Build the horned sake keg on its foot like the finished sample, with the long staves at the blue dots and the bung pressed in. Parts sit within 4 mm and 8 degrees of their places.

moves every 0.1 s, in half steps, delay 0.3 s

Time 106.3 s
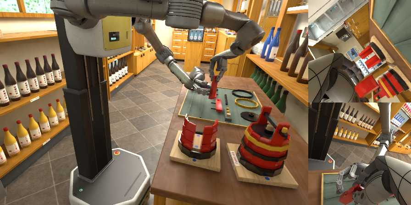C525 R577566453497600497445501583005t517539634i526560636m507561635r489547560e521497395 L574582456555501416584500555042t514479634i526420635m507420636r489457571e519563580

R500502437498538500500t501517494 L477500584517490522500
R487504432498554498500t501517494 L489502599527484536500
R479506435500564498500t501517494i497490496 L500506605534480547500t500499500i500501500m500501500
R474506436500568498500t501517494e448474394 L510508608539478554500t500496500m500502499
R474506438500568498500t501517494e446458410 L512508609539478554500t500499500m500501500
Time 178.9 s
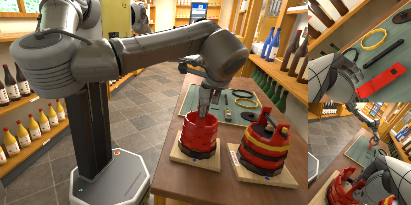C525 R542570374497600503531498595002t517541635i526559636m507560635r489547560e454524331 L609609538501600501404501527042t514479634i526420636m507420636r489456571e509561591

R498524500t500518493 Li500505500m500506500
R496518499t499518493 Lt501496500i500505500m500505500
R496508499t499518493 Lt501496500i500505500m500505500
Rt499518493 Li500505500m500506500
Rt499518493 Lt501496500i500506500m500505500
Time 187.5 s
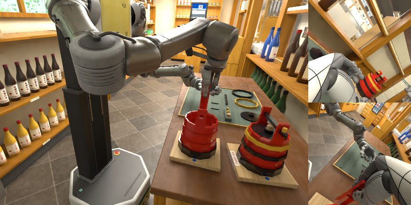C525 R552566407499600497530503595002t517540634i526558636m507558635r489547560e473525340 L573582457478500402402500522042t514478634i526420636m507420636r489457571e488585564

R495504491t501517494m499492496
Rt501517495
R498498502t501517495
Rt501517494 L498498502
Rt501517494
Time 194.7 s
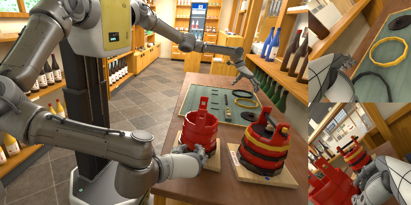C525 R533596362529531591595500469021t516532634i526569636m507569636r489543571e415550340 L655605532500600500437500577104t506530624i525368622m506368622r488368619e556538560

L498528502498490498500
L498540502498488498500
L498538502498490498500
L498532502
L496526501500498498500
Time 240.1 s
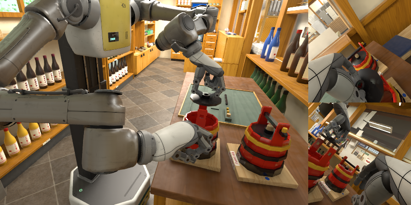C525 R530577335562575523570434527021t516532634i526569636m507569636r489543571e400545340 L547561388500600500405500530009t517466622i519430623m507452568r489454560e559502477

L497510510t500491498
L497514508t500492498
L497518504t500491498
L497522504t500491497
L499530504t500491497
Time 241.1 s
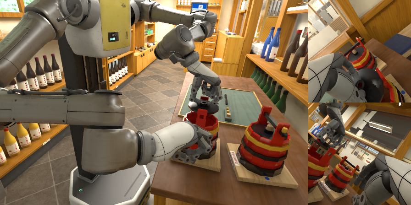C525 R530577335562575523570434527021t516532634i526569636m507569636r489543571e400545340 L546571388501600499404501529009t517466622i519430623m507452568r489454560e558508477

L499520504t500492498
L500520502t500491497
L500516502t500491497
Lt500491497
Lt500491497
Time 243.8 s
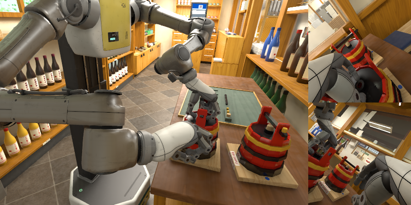C525 R530577335562575523570434527021t516532634i526569636m507569636r489543571e400545341 L546583389501600499404501529019t516474622i518424623m507453573r489456565e557515477

L499482504t501493499i501506499m500500498r500500499
L500464502t500490498i501509497r500500497
L498440502t500501501i500499501m500500501r500500501
L497424504t499504501e507452493
L498414502
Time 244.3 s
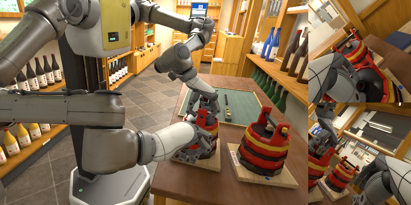C525 R530578335562575523570434527021t516532634i526569636m507569636r489543571e400545340 L546581389501600499404501529015t516471621i518427622m507453578r489456569e557514477

L500414502
L500428502
L497448504
L499470504
hold
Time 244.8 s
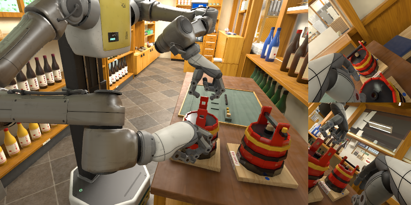C525 R530577335562575523570434527021t516532634i526569636m507569636r489543571e400546340 L546561388501600499404501529018t516473622i518425624m507453580r489456571e559503478

L500498502
hold
hold
Lt499503503i500496503m500500504
Lt497512510i501484511m499495523
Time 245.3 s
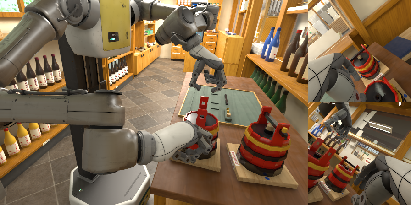C525 R530577335562575523570434527021t516532634i526569636m507569636r489543571e400546340 L546556389501600499404501529018t516474622i518425624m507453580r489456571e560499478

Lt495526512i504472512m498472546
Lt495529507i504471505m500446547
Lt496523500i506485500m501444527
Li505495499m502464507
Li503497500m501484500
hold
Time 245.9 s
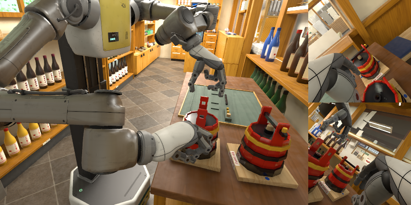C525 R530577335562575523570434527021t516532634i526569636m507569636r489543571e400545340 L546556389501600499404501529072t510498635i521395636m505425628r489456571e560500478

hold
L510496517t501495501i500503500m500502500
L526496534t501492501i500507500m500506500e516494528
L543494554t502490501i500509500m500509500e527490552
L557494570500500498500t502490500i500509500m500510500e533494571
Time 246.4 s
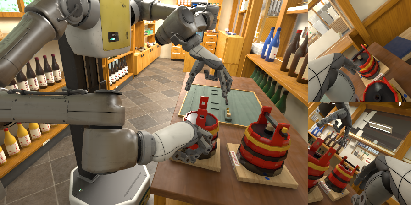C525 R530577335562575523570434527021t516532634i526569636m507569636r489543571e400545340 L546556389501600499404501529104t509510633i525388635m507388635r489456571e560500478

L568494582t502490500i500510500m500510500e535496587
L575494589t502490500i501510500m500511500e533490597
L576502591t502490500i501510500m500511500e527496599
L576512591t502489500i500510500m500511500e521502600
L575524589t502490500i500511500m500510500e513510595
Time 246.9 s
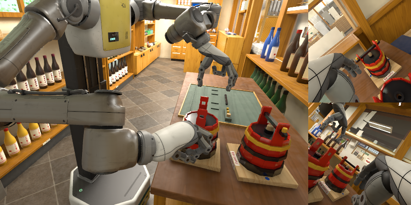C525 R530577335562575523570434527021t516532634i526569636m507569636r489543571e400545341 L559555403502600499404502529078t511495634i525402635m507400635r489456571e567498494

L571540586500500498500t501491500i500511500m500510500e508518594
L566554580t501492500i500505500m500510500e501526581
L563568575t500498500i500505500m500505500e497536570
L557578568t500498500m500504500e493540564
L552586566i500501500m500501500e491544551
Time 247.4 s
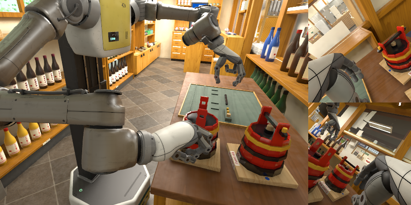C525 R530577335562575523570434527021t516532634i526569636m507569636r489543571e400545341 L579560426502600499404502529044t514479634i526419635m507418635r489456571e573499521

L550586561t500494499i499502500m500504499r500500498e490542547
L547588557t500498500i500501500m500501500r500501500e487546539
L535584543498498498500t500498500i500502500m500502500e487550524
L522578531t500501500i501500500m500499500r500500501e488546511
L510564515t500501500
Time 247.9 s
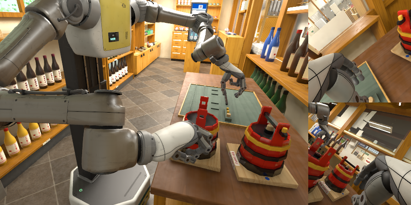C525 R530577335562575523570434527021t516532634i526569636m507569636r489543571e400546340 L595582444502600500404502529033t515474634i526424635m507425635r489456571e571508539

L503544506i500499500
L498524502
hold
hold
hold
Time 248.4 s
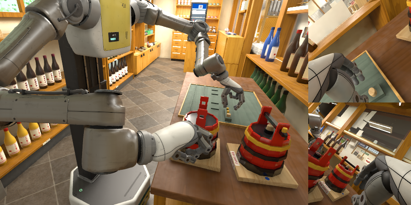C525 R530577335562575523570434527021t516532634i526569636m507569636r489543571e400546341 L601600450503600499404503529032t515473634i526425635m507425635r489457571e568519542

hold
L498510498
L495520491
L495524491
L495522495500502500500
L496522499
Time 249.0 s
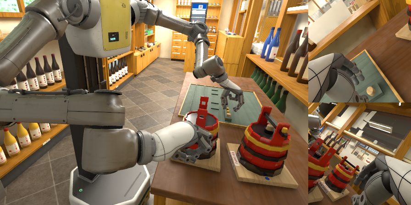C525 R530577335562575523570434527021t516532634i526569636m507569636r489543571e400546341 L600602450503600499404503529033t515474634i526424635m507425635r489457571e568521541

L498518502t500499500i500502500m500501500
L500510502t501496500i500505500m500504500
Lt501493500i500508500m500508500
Lt502490500i500510500m500510500
Lt500497500i500502500m500501500
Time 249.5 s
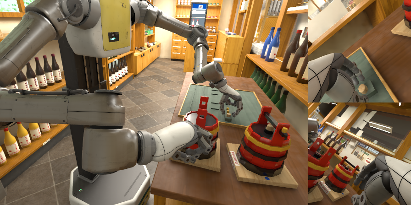C525 R530577335562575523570434527021t516532634i526569636m507569636r489543571e400546341 L599609448503600499404503529032t515473634i526425635m507425635r489457571e567525539

Lt501489497i499506498m500505498r500500498
Lt502479493i498510496m500509496r500500497
Lt502475490i498513495m499512495r500500497
Lt502477491r500500497
Lt502476491i498513496r500500497
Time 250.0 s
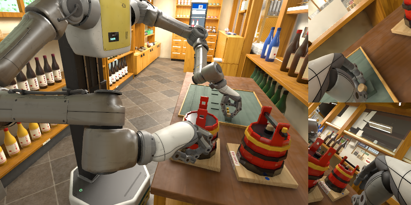C525 R530577335562575523570434527021t516532634i526569636m507569636r489543571e400546341 L600609448503600499404503529015t516464634i526434635m507433635r489456571e566526539

Lt502477491r500500497
Lt502477491i497514495r500499497
Lt502477491r500499497
Lt501477491r500499497
L500496502t501477490
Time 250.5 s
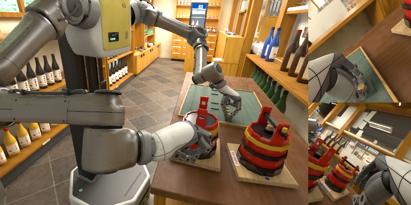C525 R530577335562575523570434527021t516532634i526569636m507569636r489543571e400546341 L599609448503600499404503529010t517462633i526435635m506437634r489456565e566526539

L500482502t501477490r500499498e504488499
L500464502t501477491m501509496e508474501
L499444504t501477491r500498499e512462504
L497424504t501477491e513450508
L498402502t501477491e513442510
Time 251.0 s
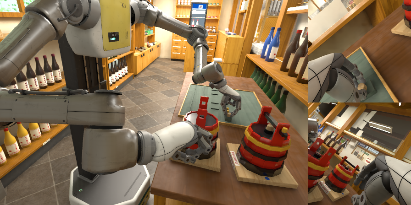C525 R530577335562575523570434527021t516532634i526569636m507569636r489543571e400546341 L599608448503600499404503529010t517462633i526435635m505437634r489455561e567525539

L500386502t501477491e513430510
L500378502t501477491e511426512
L498376502t501477491e509422507
L496376501t501477491e505424507
L493382495t501477491e504428499
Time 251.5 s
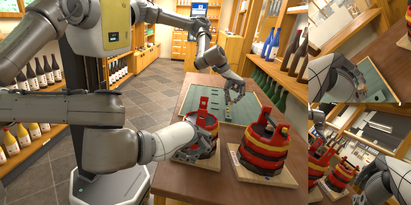C525 R530577335562575523570434527021t516532634i526569636m507569636r489543571e400546341 L600586448504600499404504529010t517462633i526435635m507436634r489453560e570511542

L472406470t501477491e506446471
Re504506499 L445438442t501477491e510470439
L428466420t500477491e512490415
L421492413t500480493i498512496m500508497e507506400
L419502410t500479491i497513495m499508496e504510394
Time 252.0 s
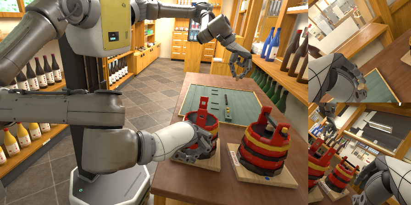C525 R530578335562575523570434527021t516532634i526569636m507569636r489543571e400546341 L597556445503600499404504529010t517462633i526435635m507436634r489453560e571492543

L419502410t500477491i497514495m499509496e497512389
L417502412t500477491e489510388
L417502412t500478491e483510387
L419502412500502500500t500478491e474512392
L419502412t500478491e468510393
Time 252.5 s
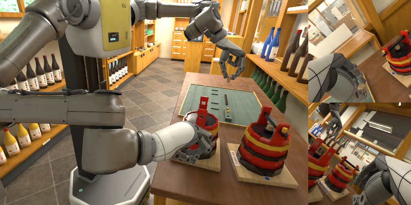C525 R530577335562575523570434527021t516532634i526569636m507569636r489543571e400546341 L577553422503600499404503529010t517462633i526435635m506436634r489453560e572492517

L419500412t500478491
L422506419t500478491
L440518437t500478491
L459538460t500478491
L482552483t499478491e483532476
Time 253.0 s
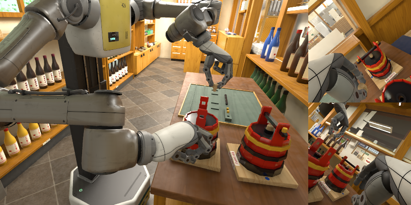C525 R530578335561575523570434527021t516532634i526569636m507569636r489543571e400546341 L555554398503600500405503530010t517462633i526435635m506437634r489453560e565495488

L494558497t499478491e491530491
L499556504t499478491
L499546504t499478491
L499524504t499478491
Lt499478491
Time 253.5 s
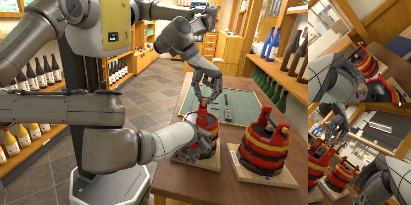C525 R530577335562575523570434527021t516532634i526569636m507569636r489543571e400546341 L546565387503600500405503530010t517462633i526435635m506437634r489453560e558501476

Lt499478491i497515494
Lt499478491
L498498502t499478491
L496504503497500496500t499478491
L495508507495500491500t499478491
L495510507495500491500t498478491
